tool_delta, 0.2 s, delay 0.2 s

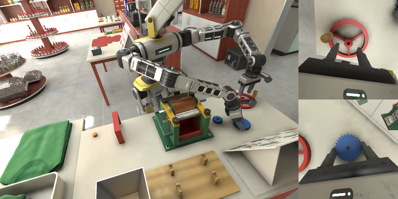R 427 643 527, 47 87 -16, -33 0 -94, 76. L 522 594 715, 0 100 0, -95 0 -31, 54. Base. Camera 661, -7 63 77, 99 11 0

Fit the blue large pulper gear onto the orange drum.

R509501479500500501490
